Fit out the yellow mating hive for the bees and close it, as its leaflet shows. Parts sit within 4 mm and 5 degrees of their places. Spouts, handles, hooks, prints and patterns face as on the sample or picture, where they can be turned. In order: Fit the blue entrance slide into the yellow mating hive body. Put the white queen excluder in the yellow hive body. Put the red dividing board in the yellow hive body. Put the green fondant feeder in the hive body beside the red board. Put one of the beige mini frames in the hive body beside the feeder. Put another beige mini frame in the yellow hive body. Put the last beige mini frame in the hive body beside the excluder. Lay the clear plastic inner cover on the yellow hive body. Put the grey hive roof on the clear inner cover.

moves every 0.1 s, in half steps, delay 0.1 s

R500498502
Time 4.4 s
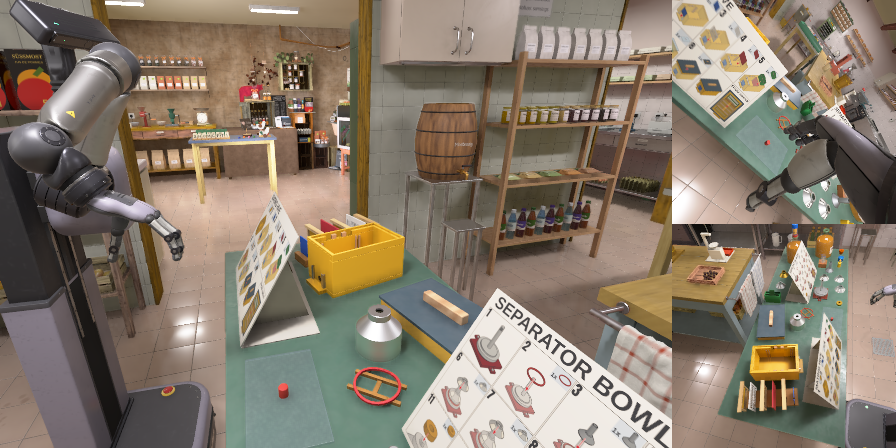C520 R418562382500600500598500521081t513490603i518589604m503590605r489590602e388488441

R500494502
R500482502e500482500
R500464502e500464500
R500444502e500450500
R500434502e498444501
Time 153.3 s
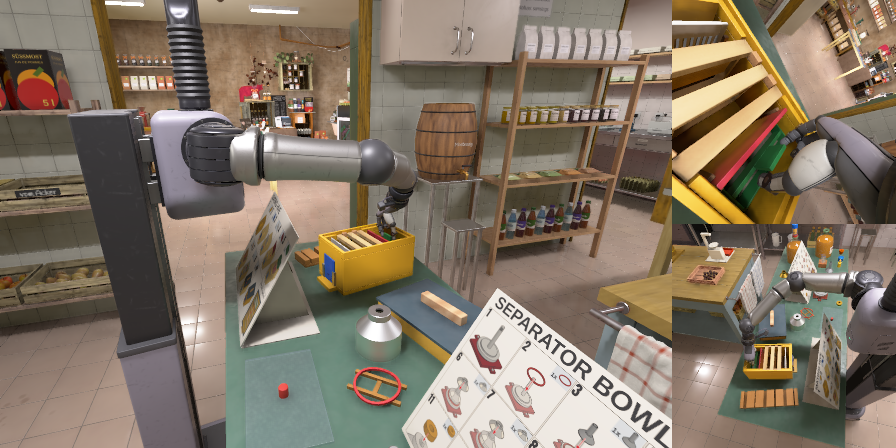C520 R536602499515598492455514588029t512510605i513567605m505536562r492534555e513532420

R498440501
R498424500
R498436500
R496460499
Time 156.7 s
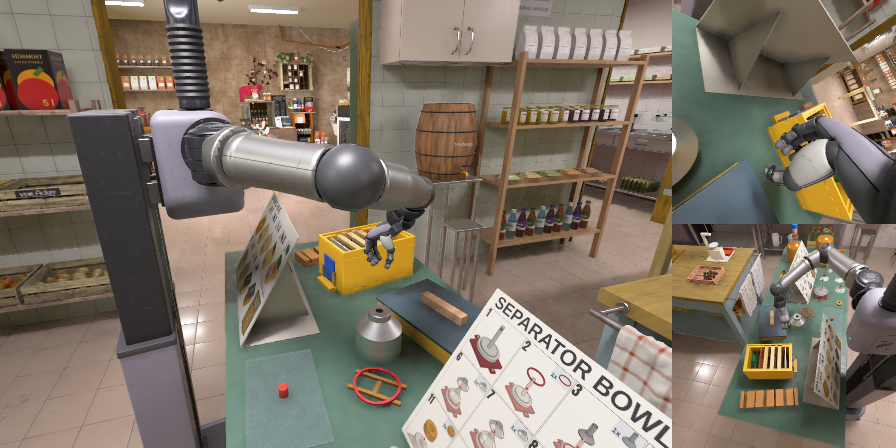C520 R521595434509600498426508567025t513522604i517558605m503559606r490559602e500527365

R428514378500476508500t500499501i501500500m500499500
R423514381498476508500i500502500
R420516385499478506500
R417526388499478506500
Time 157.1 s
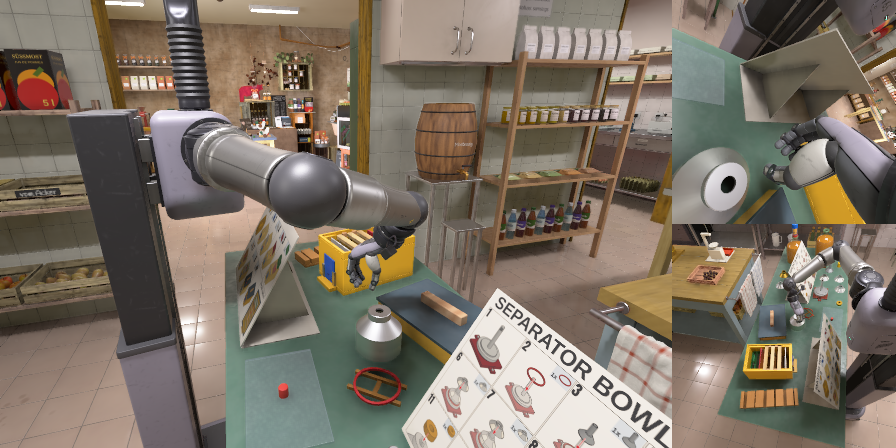C520 R510597414506600499418505557024t513522604i518558605m503558606r490559602e487528351

R416538394501478506500
R412548400501478506500
R411554405501478506500
R408556409499480506500e426490473
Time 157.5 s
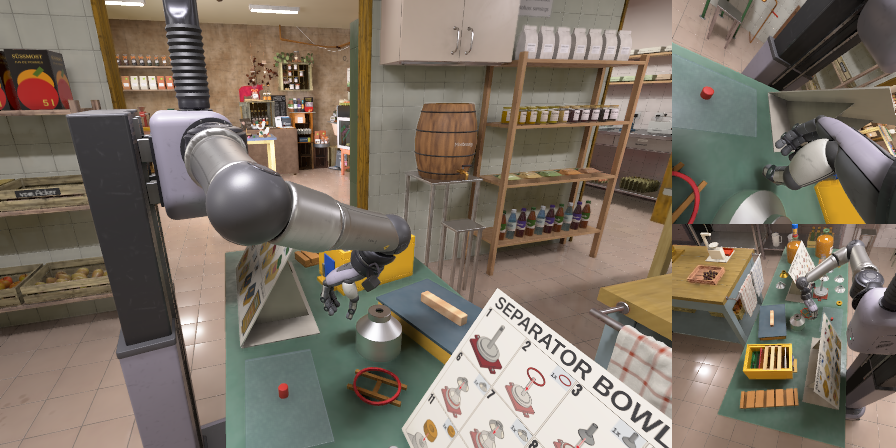C520 R496604397503600501411502546025t513521605i517558605m503558606r490559602e472529343

R406558410499480506500
R405558412499480506500
R406554419501480504500
R415548431501484504500
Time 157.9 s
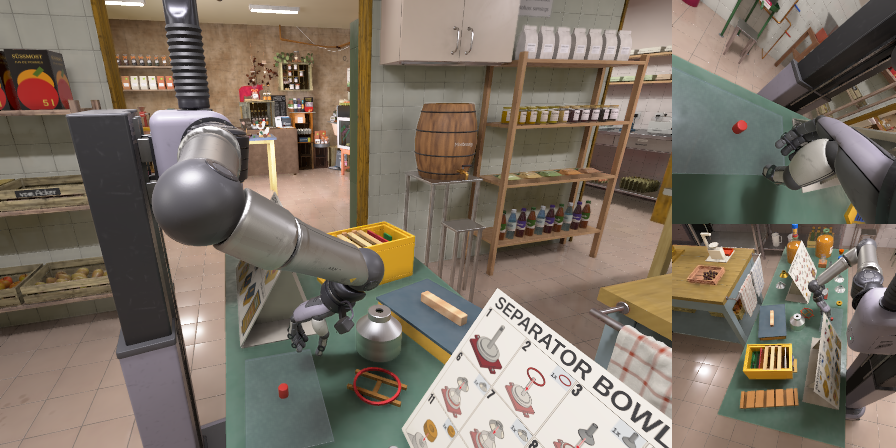C520 R481613382500600501407499536025t513521605i517558605m503558606r490559602e460527339

R432538447499488504500
R458524468500492502500
hold
hold
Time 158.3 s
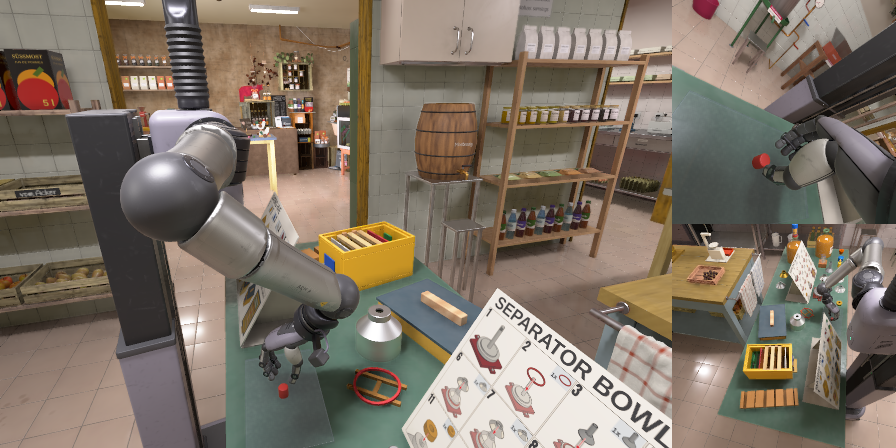C520 R471619374498600501405498530025t513521605i517558605m503558606r490559602e453525338

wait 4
R501500504
hold
R501500502
hold
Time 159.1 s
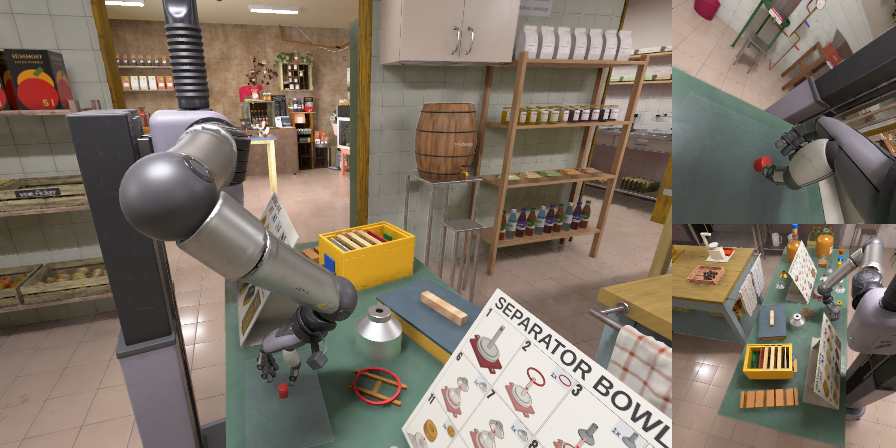C520 R470620374498600501404498529025t513521605i517558605m503558606r490559602e453525338

hold
hold
R501508502
R503518503498500501500t500505500i500497501m500495500r500496500
R503530503t500506500i500496501m500494500r500495500
